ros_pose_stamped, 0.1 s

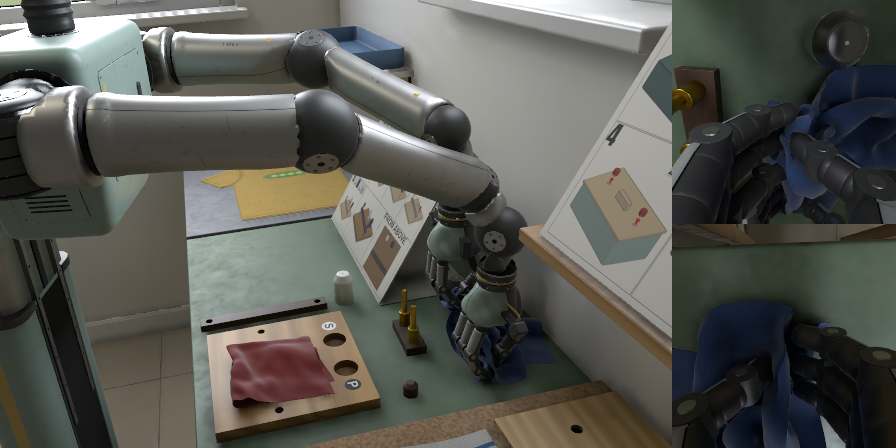R 670 -108 18, -4 0 -100, -97 -25 4, 11, tips 0 -16 144, 23 15 146, 0 13 146, -23 13 147. L 637 5 74, 0 0 -100, 99 16 0, 0, tips 0 13 144, 23 0 145, 0 -5 147, -23 4 144. Base. Camera 435 -907 662, 0 90 -43, 100 -3 -6
right_pose: {position: {x: 0.6699, y: -0.1083, z: 0.0181}, orientation: {x: 0.789, y: -0.613, z: -0.016, w: 0.015}}
right_gripper: {position: 0.0112}
right_thumb: {thumb_x: 0.0000, thumb_y: -0.0158, thumb_z: 0.1440}
right_index: {index_x: 0.0230, index_y: 0.0149, index_z: 0.1462}
right_middle: {middle_x: 0.0000, middle_y: 0.0131, middle_z: 0.1464}
right_ring: {ring_x: -0.0230, ring_y: 0.0127, ring_z: 0.1466}
left_pose: {position: {x: 0.6372, y: 0.0047, z: 0.0736}, orientation: {x: 0.648, y: 0.761, z: -0.002, w: 0.001}}
left_gripper: {position: 0.0003}
left_thumb: {thumb_x: 0.0000, thumb_y: 0.0126, thumb_z: 0.1438}
left_index: {index_x: 0.0230, index_y: -0.0003, index_z: 0.1449}
left_middle: {middle_x: 0.0000, middle_y: -0.0054, middle_z: 0.1470}
left_ring: {ring_x: -0.0230, ring_y: 0.0041, ring_z: 0.1444}
base: {forward: 0.0000, left: 0.0000, turn_left: 0.000}

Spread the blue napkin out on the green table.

right_pose: {position: {x: 0.6676, y: -0.1076, z: 0.0142}, orientation: {x: 0.790, y: -0.613, z: -0.018, w: 0.016}}
right_gripper: {position: 0.0041}
right_thumb: {thumb_x: 0.0000, thumb_y: -0.0128, thumb_z: 0.1451}
right_index: {index_x: 0.0230, index_y: 0.0109, index_z: 0.1462}
right_middle: {middle_x: 0.0000, middle_y: 0.0081, middle_z: 0.1464}
right_ring: {ring_x: -0.0230, ring_y: 0.0077, ring_z: 0.1466}
left_pose: {position: {x: 0.6371, y: 0.0041, z: 0.0732}, orientation: {x: 0.649, y: 0.761, z: -0.002, w: 0.000}}
left_gripper: {position: 0.0000}
left_thumb: {thumb_x: 0.0000, thumb_y: 0.0054, thumb_z: 0.1405}
left_index: {index_x: 0.0230, index_y: 0.0007, index_z: 0.1444}
left_middle: {middle_x: 0.0000, middle_y: 0.0025, middle_z: 0.1438}
left_ring: {ring_x: -0.0230, ring_y: 0.0050, ring_z: 0.1440}
base: {forward: -0.0002, left: 0.0002, turn_left: 0.000}
